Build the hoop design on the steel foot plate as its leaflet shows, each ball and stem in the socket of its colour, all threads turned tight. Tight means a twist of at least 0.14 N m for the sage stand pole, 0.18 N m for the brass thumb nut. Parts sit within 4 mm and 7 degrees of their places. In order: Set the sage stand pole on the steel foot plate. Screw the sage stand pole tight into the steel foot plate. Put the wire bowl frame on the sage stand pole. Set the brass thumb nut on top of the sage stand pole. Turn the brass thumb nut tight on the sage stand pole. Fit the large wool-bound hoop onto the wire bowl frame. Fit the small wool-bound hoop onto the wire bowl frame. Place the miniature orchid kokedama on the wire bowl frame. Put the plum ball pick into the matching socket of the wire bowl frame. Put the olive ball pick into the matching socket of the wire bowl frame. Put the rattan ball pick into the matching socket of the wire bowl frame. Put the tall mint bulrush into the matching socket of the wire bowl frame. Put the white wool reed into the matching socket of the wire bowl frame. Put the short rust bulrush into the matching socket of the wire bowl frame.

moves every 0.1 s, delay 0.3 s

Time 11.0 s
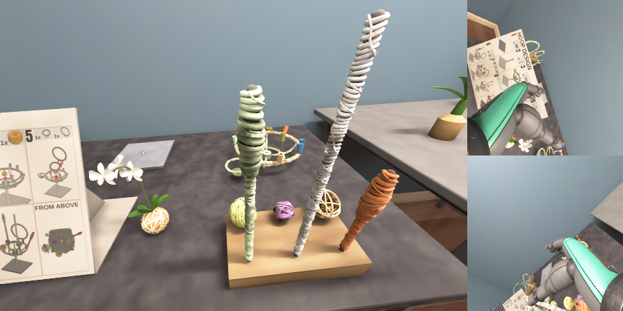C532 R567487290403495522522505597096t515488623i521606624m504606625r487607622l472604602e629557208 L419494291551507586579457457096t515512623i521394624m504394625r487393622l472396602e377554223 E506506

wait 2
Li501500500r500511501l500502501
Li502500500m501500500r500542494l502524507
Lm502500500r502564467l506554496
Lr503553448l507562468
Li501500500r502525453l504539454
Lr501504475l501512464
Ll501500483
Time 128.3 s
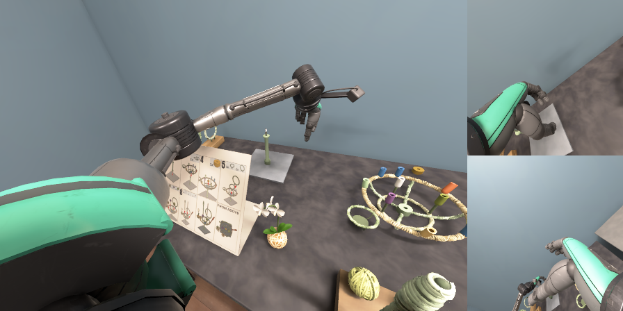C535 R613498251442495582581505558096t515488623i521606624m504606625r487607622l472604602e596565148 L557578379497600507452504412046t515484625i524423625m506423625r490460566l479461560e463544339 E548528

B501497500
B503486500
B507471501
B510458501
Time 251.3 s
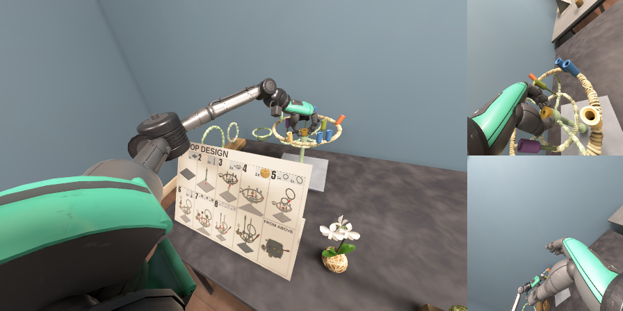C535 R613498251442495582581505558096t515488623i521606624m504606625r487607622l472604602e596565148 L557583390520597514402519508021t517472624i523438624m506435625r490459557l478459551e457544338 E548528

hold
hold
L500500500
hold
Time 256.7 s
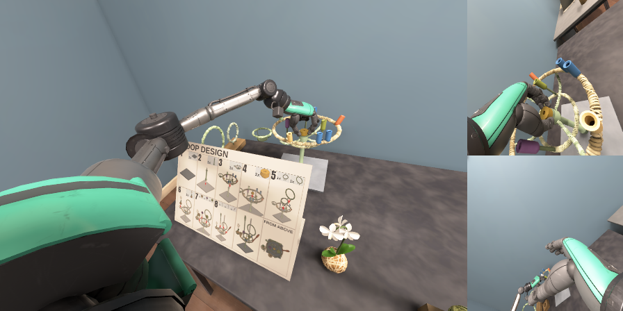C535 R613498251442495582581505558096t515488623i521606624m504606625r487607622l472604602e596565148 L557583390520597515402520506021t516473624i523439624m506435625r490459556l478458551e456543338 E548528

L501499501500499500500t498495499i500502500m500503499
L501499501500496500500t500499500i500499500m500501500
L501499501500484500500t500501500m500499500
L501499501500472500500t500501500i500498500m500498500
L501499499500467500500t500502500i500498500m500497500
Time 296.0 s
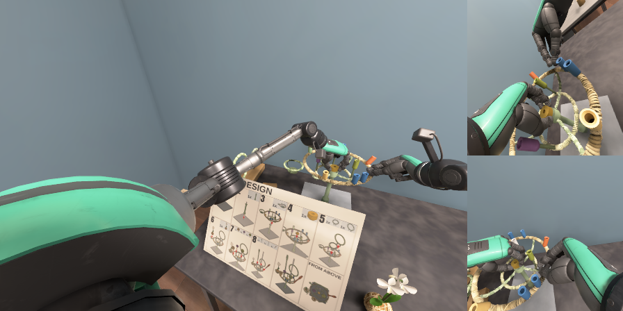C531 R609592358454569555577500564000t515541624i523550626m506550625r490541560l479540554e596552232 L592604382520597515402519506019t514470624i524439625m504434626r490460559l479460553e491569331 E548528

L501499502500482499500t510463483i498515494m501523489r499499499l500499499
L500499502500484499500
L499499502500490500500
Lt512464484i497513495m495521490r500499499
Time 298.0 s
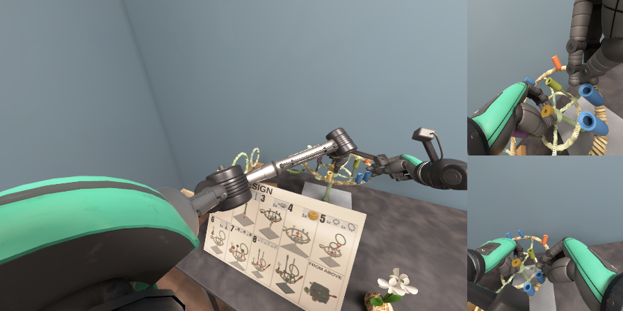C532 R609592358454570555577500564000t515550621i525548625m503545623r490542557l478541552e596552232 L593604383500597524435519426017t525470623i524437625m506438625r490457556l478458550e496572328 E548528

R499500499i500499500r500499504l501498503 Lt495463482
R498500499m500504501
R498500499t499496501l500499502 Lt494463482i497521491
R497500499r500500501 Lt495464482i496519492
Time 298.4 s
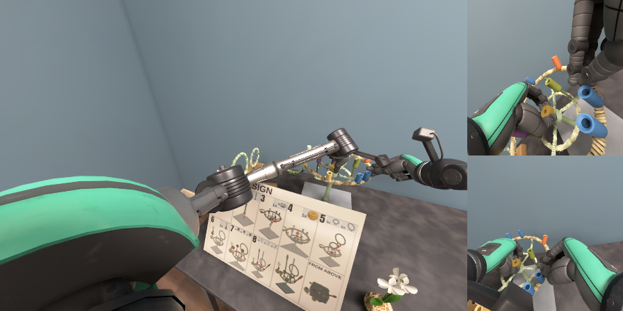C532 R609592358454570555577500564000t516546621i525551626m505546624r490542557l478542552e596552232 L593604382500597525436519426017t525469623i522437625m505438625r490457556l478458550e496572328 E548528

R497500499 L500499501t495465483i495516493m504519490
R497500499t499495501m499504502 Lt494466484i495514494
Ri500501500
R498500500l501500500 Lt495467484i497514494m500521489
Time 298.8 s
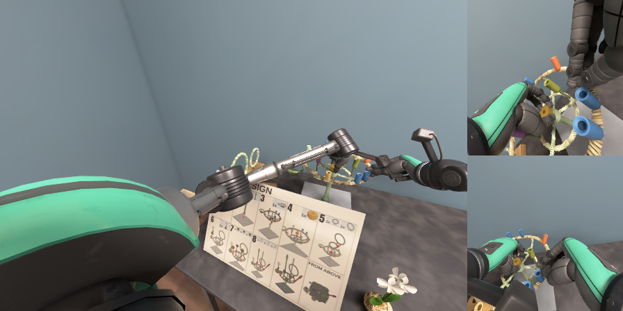C531 R608592358454570555577500564000t516546621i525551626m505547623r490542560l478540554e597552232 L593604382500597525436519426014t522468623i526441624m501437625r490457556l478458550e496572328 E548528

Ri501501500 Lt495468485i497513495m499520490
Lt495469486i497512496
Ri501502501 Lm500521489
Rt499495501m500504502 Li498511495
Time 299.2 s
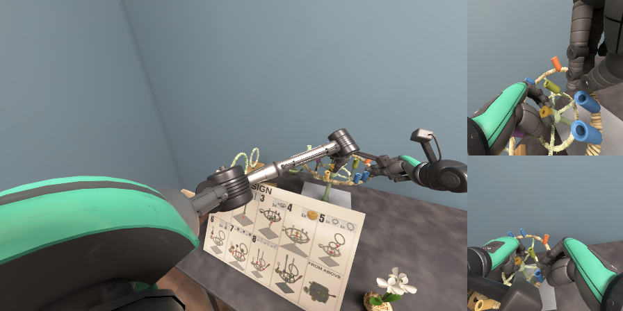C531 R607592357454569556577500564000t515546620i525550626m504547623r490542560l478540555e597552231 L593604382500597525436519426016t518469623i524441624m506434626r490457556l478458550e496572328 E548528

R499500500 Lt495470487i498510496
R498500500 Lt495471487m500520490
R498499499 L498499503
R498499499t501506498i499497499m499496498r500500501l500500501
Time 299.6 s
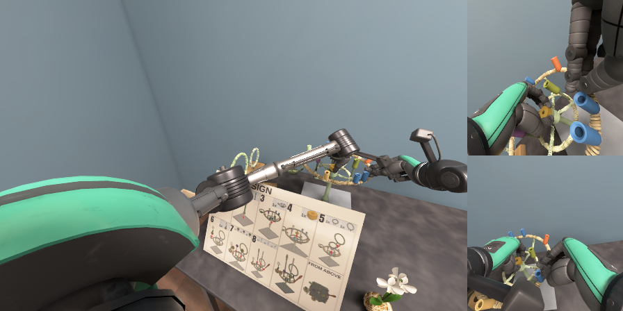C531 R607592357454569555577500564000t515545620i526550626m504548624r490542560l479540555e597552231 L593604382500597525436519426016t517469623i524441624m506434626r490457556l478458550e496572328 E548528

R497500499t503521490i497490495m500487493r500499500l501500500
R496500500t506533479i495483490m499482487r500500499l500501499 Lt498469487
R497499500t505528483i496487493m498485490r500501497l500501498
R497499500t502521487i498491495m495489493r500501497l500501498
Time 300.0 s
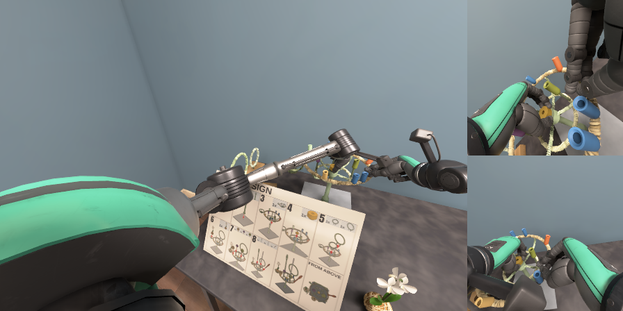C531 R606592357454570555577500564000t515543620i525550626m504550625r490542560l479540555e597551231 L593604381500597525436519426017t515470623i524442624m507434626r490457556l478458550e496572328 E548528

Rt501513492i504492497m495494497l500501498
Rt501505496i506497499m495498499r500501497l500501498
Rt498496500i501504502m496502502l500501498
Rt499490503i501505502m501505503r500501498l500501498
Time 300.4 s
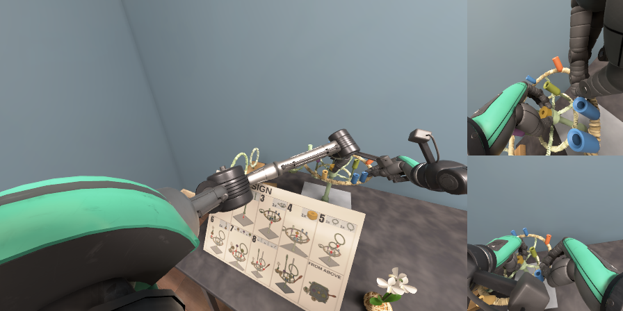C531 R605592357454569555577500564000t514546620i519550625m508549624r490542558l478541553e598551230 L593604381500597525436519426017t514470623i524442624m507434626r490457556l478458550e496572328 E548528

Rt499491503r500500501l501499501
Rt500502500i498496499m500498498r500499503l501498503 Lt500469487i498507497m499521489
Rt503520492i495488495m501487492
Rt506533481i493481490m499481487r500500501l500500501 L497499504500502500500
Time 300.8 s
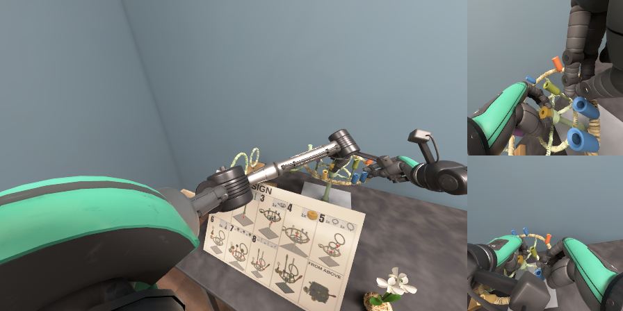C531 R605592357454569555577500564000t515546618i527552626m504550625r490543556l478542551e598551230 L593604381500597525436519426017t513470623i524443624m507434626r490457556l478458550e496572328 E548528

Rt505527485i495485492m499485491r500501498l500501498 L497499504500508500500
Rt502516491i497490495m499491495 L496499503501515500500t502468487
Rt501508495i501491497m498495498r500501498 L495499503501518500500
Rt498501498i503492498m497501501r499501498l500501498 L495499503500518500500
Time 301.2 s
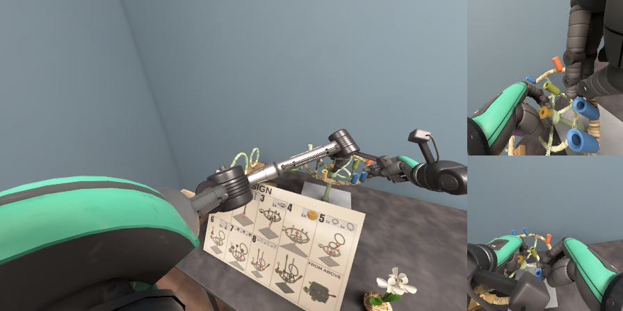C531 R605592357454569555577500564000t515550618i525548625m504547623r490542559l479540553e598551230 L593604381501597525435519426017t513470623i524443623m508434626r490457556l478458550e496572328 E548528

Rt496492502i498501501m497504503r499501498 L496499503500518500500
Rt498489503i499503501m500505503 L496499503500519499500t503469486m497523488
Rr500499502l501499502 L496499503500519499500e489494507
Rr500498503l501499503 L496499503500517499500
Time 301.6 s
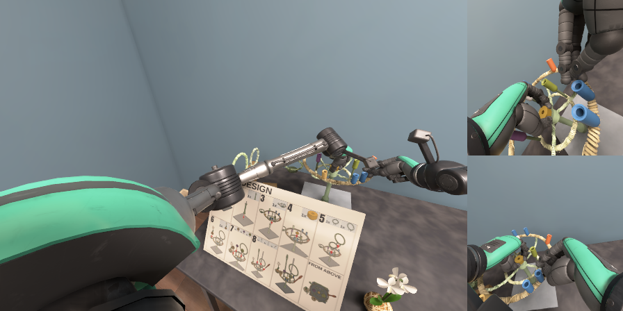C531 R605592357454569555577500564000t516551617i527550625m504546623r490543556l478542551e598551230 L593604381506597524420519443017t513469623i524443623m509433626r490457556l478458550e490573330 E548528

Rt499504499i499497499m500498499r500498504l501498504 L497499503501511500500t503468485i497509497m496524488
Rt502521490i497488495m500488492 Lt503467484i497510496m496525487
Rt505534480i494482490m498482487r500500501l500500501
Rt504529483i495486492m498484489r500501498l500501498 Lt502467484i497511495m499526486
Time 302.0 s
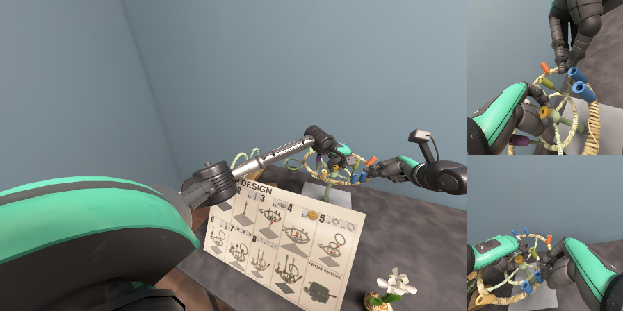C532 R605592357454569555577500564000t515543619i526552626m504550626r490542557l478541552e598551230 L592604381512597521408519466017t515469623i525442624m509433626r490457556l478458550e486571332 E548528

Rt502522488i497493496m496489493 L498499503500501499500t502466484i497512495
Rt502513493i501494498m496493497r500501497 L498499503500507499500m500527486
Rt501505497i504497500m496497499r500501498l500501498 L497498504500513500500t501466484m505528485
Rt498496500i500504501m497501501r500501498 L497498504501516500500
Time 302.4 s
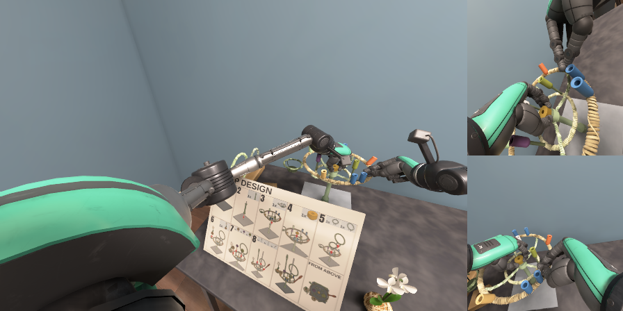C531 R605592357454569555577500564000t515546619i522548625m508549624r490542559l478541553e598551230 L592604381513597521407519470016t515468623i524442624m505433626r490457556l478458550e486571332 E548528

Rt499492502i500505502m501503502 L497498503501516499500
Rr500500501l501499501 L497498503500516499500t497468484i497512495m502528484
Ri501502501r500499503l501499503 L497498503500515499500
Rt500507498i499494498m500496497r500498504l501499504 L498498502501510499500t495469484m501526486
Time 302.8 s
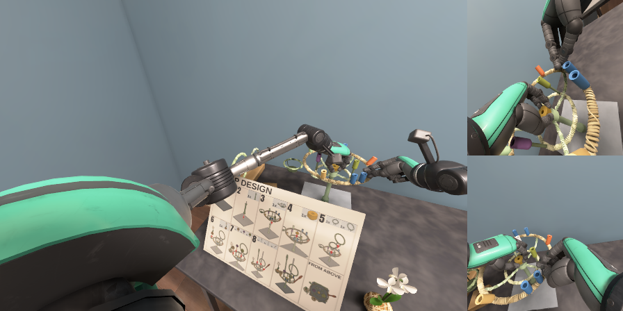C531 R605592357454569555577500564000t515547618i526549625m504548625r490543556l478542551e598551230 L592604381515597518403518485013t519466623i524442624m502433626r490457556l478458550e486570333 E548528

Rt503523490i496486494m500487492r500499503 Lt495469485i498511496m499527485
Rt506536480i493480489m498481487r500500501l501500500 Lt496470485m496524487
Rt505529484i494486493m498484490r500501497l500501498 Lt496470486m493523489
Rt502520489i496492496m497488493r500501497 L500500501500500500500t497471486i499507497m496525487
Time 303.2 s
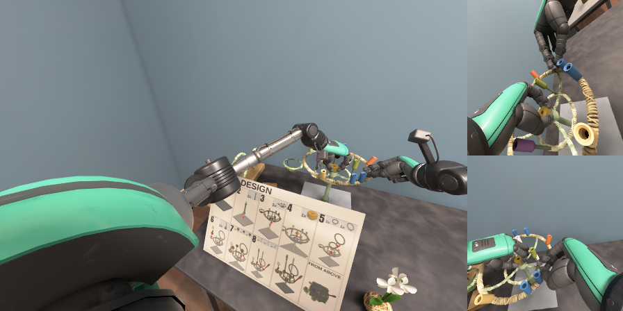C531 R605592357454569555577500564000t514542620i526552626m505550626r490542558l478541553e598551230 L591605381519597515402519504013t518466623i522442623m509434625r490457556l478458550e488569332 E548528

Rt501513493i500493498m497492496l500501498
Rt499505497i502496499m496497499r500501498l500501498 Lt498469485i500502500m499530484
Rt497496500i500502501m497501501r500501498 Lt499469485i500500501m493527487
Rt498492501i500504501m500502501 Lt500472487i499507497m493524488
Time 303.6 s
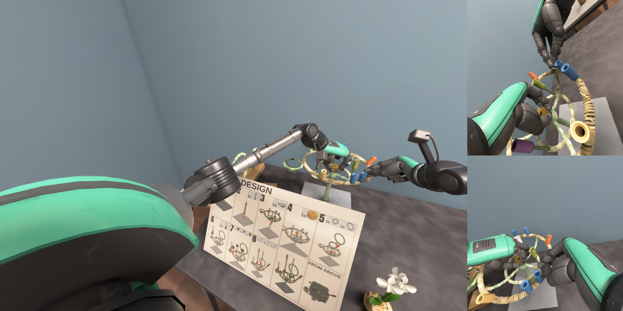C531 R605592357454569555577500564000t516547620i522550625m508549624r490542557l478542552e598551230 L591605380519597515402519505009t515465622i522449621m505433626r490457556l478458550e489569333 E548528

Rm501502501r500500501l501499501 Lt499474488i499509496m496526487
Rr500499503l501498503 L498498507t504472485m499523490
Rt499498501i500499500r500498504
Rt501512497i498493498m500494497r500499504l501499503 L497498508t502475486i498506497m500521490l500500501
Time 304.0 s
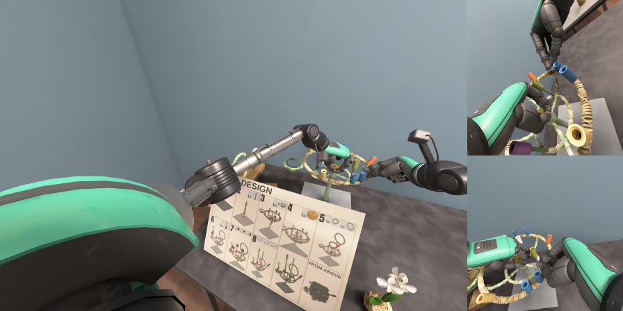C531 R605592357454569556577500564000t515545619i525551626m504549625r490543555l478543550e598551230 L592605379519597514402518505001t516459621i522449622m506437625r490457556l478458550e489569333 E548528

Rt500493503i499500500m501501501r500498507l500498506 L495497510501498499500t499492495i499499499m507511494r500501503
Rt500493503r500499507l500498506 L494497510501497499500t495516503i500487502m506495499r500501504l500501504
Rt500493503i500503501l500499505 L494497508t493527504i502480503m501488500r500502508l501502508
Ri500502501 L495497507501497500500t490530505m500488500r500501505l501502507
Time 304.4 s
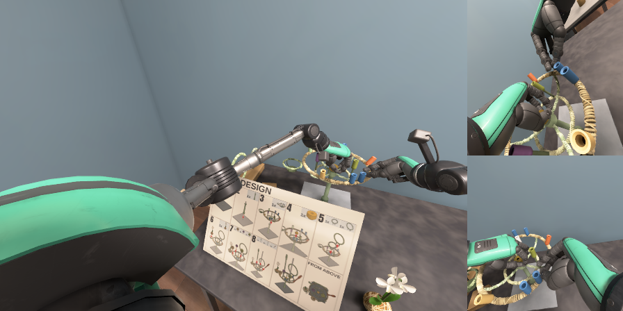C531 R605592357454569555577500564000t514542620i525551626m505550626r490542559l479541553e597551230 L592605379519597514402519505000t520454620i524447623m500439625r490457556l478458551e489569332 E548528

Rm500500499 Lt489528503i500490501m500490500
Rt501501501 L500500501500497500500t496510501m501496500r500500502
Rm500499499 L501499499500493500500t500499500m500501500r500500502l500500501
Rt501501501 L501499500500488500500t502494500i499500500r500500502
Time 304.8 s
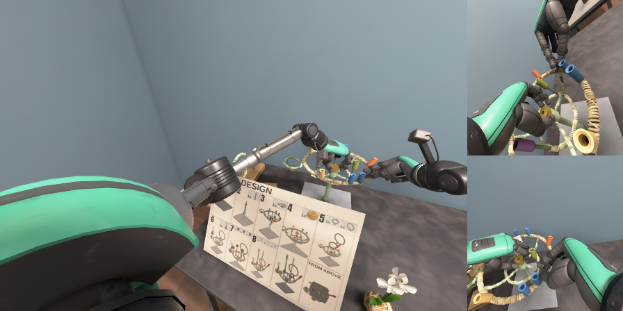C531 R605592357454569555577500564000t513537623i524551626m506552627r490541566l479539560e598551230 L591604382519597516402519502032t517475624i526428626m506428626r490459563l478460558e488569333 E548528

Rt501503501i500499500 L500499501500485500500r500500502
Rt501504501 L500499501500484500500t501497500i499501500m500501500
Rt501505500 L501499501500483500500
Rt502511496i498495497m500495497r500500499l500500499 L501499501501483500500
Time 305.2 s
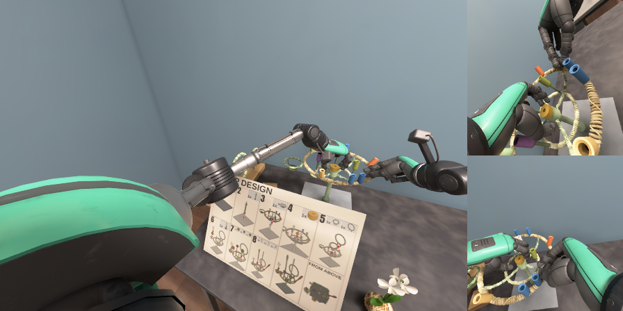C532 R605592357454569555577500564000t514538624i524551626m506551626r490541566l479539560e598551230 L591604382518597517402519492042t514483624i524426626m506426625r490459565l478461559e487569333 E548528

Rt503520492i497491496m499490495r500500498l500500498 L501499501501483500500
Rt502518492r500500497l501500497 L501499501500483500500
Rt502514495i499495498m500494497r500500497l501501497 L501499501500483500500
Rt501505498i501500500m501499499r500500497 L501499502500485500500
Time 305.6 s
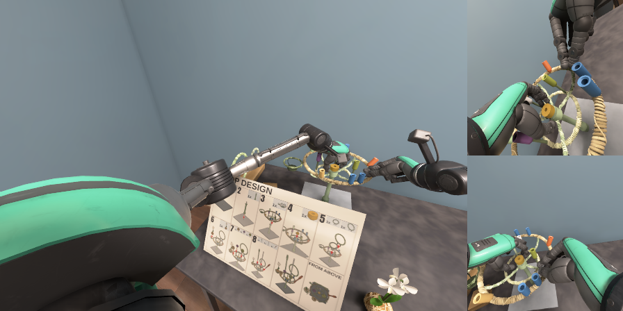C532 R605592357454570555577500564000t515541625i524550625m506551625r490541566l479539560e598551230 L591604383513597522407519468039t515480624i524427626m506427625r490459566l478460559e486571332 E548528

Rt501501499i501502500m501501500r500500497l501500498
Rt500500499i501503501r500500497l500500498
Rt500502499r500501499
Rt501503499i500502501m500499500
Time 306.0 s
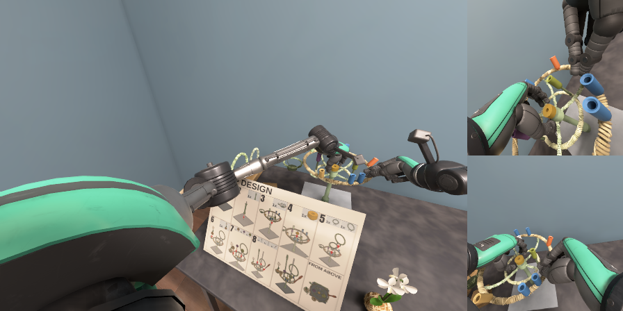C532 R605592357454570555577500564000t514542624i523547625m506549625r490541562l479540556e598551230 L591604383508597524418520447038t515480624i524427626m506427625r490459566l478460560e488571331 E548528

Ri500501500 Lt500496500i500506499m500505500
Lt500491500i500512499m500510500
Rt500503499 Lt500489500i500513500m500512500
Lt500489500i500505500m500506500
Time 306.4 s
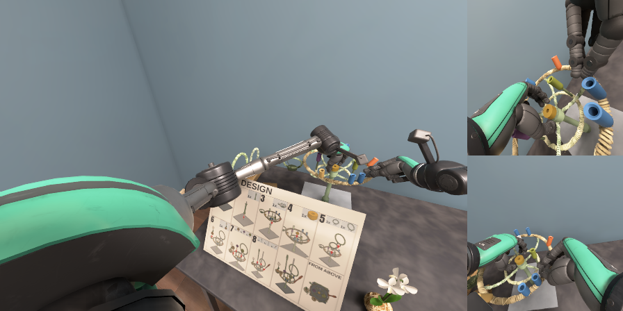C532 R605592357454570555577500564000t514540624i524548625m506550625r490541560l479540554e598551230 L592604384507597524418520446038t515480624i524427626m506427625r490459566l478460559e489571331 E548528

Rt500503499 Lt500502500i500499500m500505500
Lt502487496i499508497m500505497r500500499l501500499
Rm500498499 Lt503472489i497517494m499512494r500500497l501500498
Rt500503499i499498499 Lt506458480i496524491m499518490l501500497
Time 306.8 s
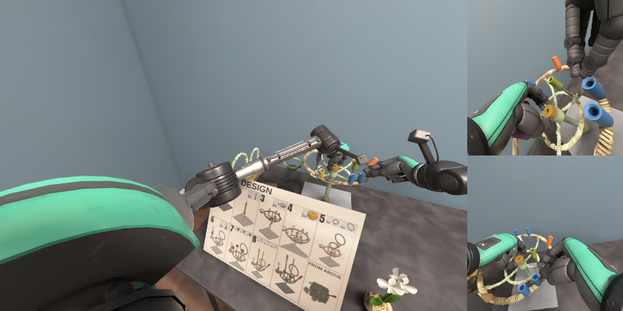C532 R605592357454570555577500564000t514541624i524550625m506550625r490541560l479540554e598551230 L592603384507597524418520446022t514474625i524435626m506438626r490459566l478460559e489571331 E548528

Lt505464484i497521492m499514493r500500497
Lt505467486i498520493m500512494r500500497l501500498
Lr500500497l501500498
Lt504473490i497518494m500510496r500500497l500500498
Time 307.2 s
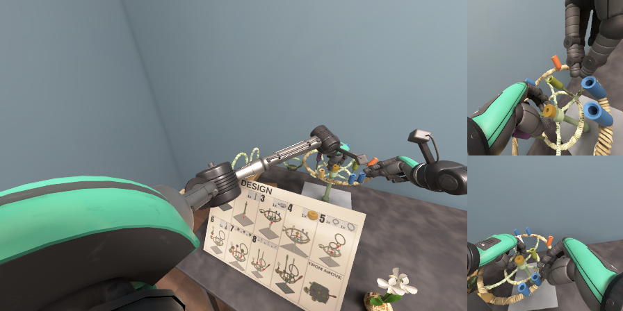C532 R605592357454570555577500564000t514541624i524550625m506550625r490541560l479540554e598551230 L592604384507597524418520446018t514471624i523436625m505441624r490460564l479460558e489571331 E548528

Lt504474490i496517494m500509496r500500497l500500498
Lt502484495i498510497m500506497r500500499l500500499
Lt500497499i500502499m500501499r500500501l500500501
Lt500501500i501499500m500499500
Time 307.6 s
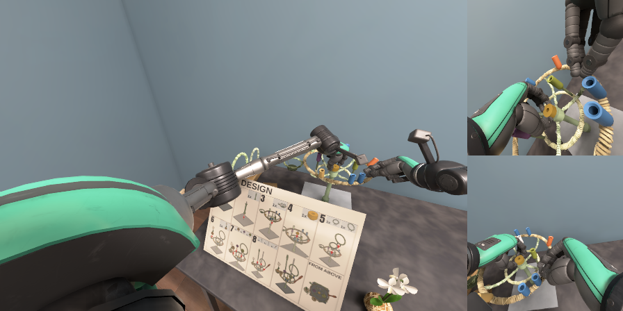C532 R605592357454570555577500564000t514541624i523549625m506550625r490541560l479540554e598551230 L591604384507597524418520446018t514471624i525436626m506440624r490460560l479460555e489571331 E548528

Li500498500m500499500
Lt500501500i500498500m500498500
Lt500501500i500497500m500497500
Lt501504500i500495500m500492500r500500502l501500501
Li499497500l500500502
Lt501502500r500499503
Lt501500500m500498501r500500502l500500502
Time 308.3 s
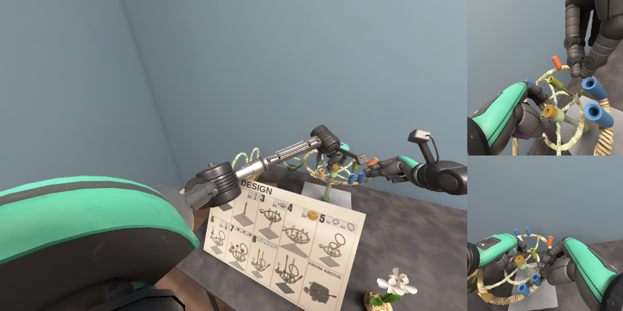C532 R605592357454570555577500564000t514541624i523549625m506550625r490541560l479540554e598551230 L592603384507597524418520446025t514475624i525432626m506437624r490460561l479460555e489571331 E548528

Lr500500502l500500502
L500500499t500499500r500500502
L500500498t500499500
L501500497l500500501
hold
L500500498
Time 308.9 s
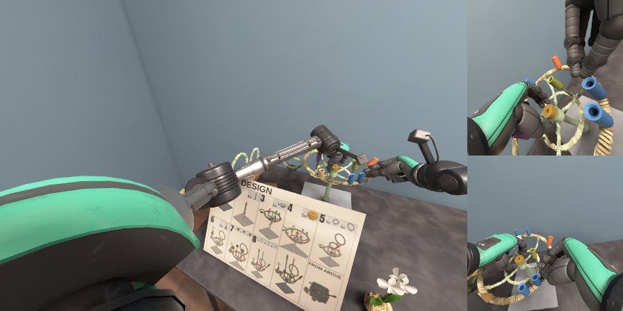C532 R605592357454570555577500564000t514541624i523549625m506550625r490541560l479540554e598551230 L592604384507597524418520446032t515477624i524430626m506430625r490460565l478460559e489571331 E548528

hold
hold
hold
Lt500496500i499505500m500505500
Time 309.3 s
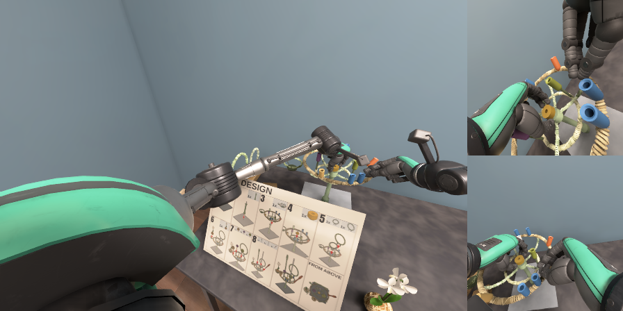C532 R605592357454570555577500564000t514541624i523549625m506550625r490541560l479540554e598551230 L592604383507597524418520446031t515476624i524430626m506430626r490459566l478460559e489572331 E548528

L500499500500501500500t500491500i499506500m500510500
Lt500490500i500506500m500506500
L500499500500502499500t500501500
Lt501485495i499509497m500507496r500500499l501500499
L500500500500502500500t503469487i497516494m499515492r500500497l501500497
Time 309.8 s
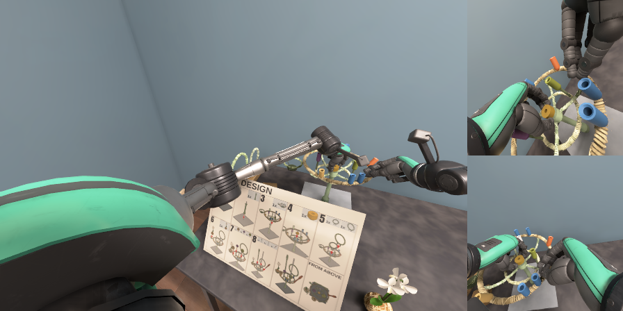C532 R605592357454570555577500564000t514541624i523549625m506550625r490541560l479540554e598551230 L592604383507597524418520447024t515473625i524434626m506436626r490459566l478460559e489572331 E548528

L500500500500506500500t505457479i496522491m499520489
L500499500501510500500r500500497
L499499500501513500500i497523491m500519491r500500497l500500498
L500499500500515500500l500500498
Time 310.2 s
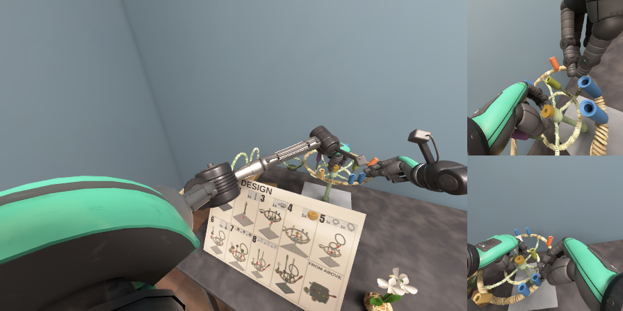C532 R605592357454570555577500564000t514541624i523549625m506550625r490541560l479540554e598551230 L592604383508597524416520449020t515471624i523435625m505437625r490459564l479460558e488572331 E548528

L500499501500516499500r500500497l500499498
L500499500500515499500r500500497l501499498
L500499500500510499500
Lt504461481r499499497l500499498
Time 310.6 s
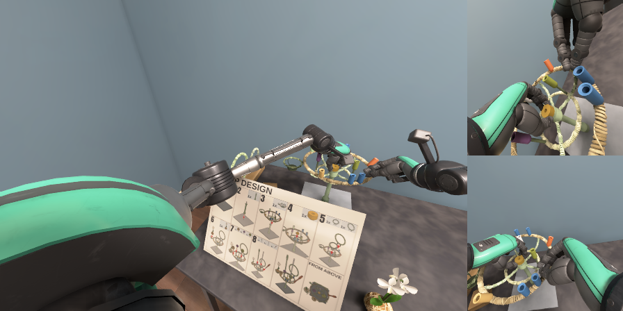C532 R605592357454570555577500564000t514541624i523549625m506550625r490541560l479540554e598551230 L592604383512597522408519467019t515471624i522435625m505438625r490460561l479460555e487571332 E548528

Lt504462482i499523491m501518491l500500498
hold
L500499499500501500500t503463483i498522492r500499499l500499499
L500499499500508500500t503464483i496520492m498518491
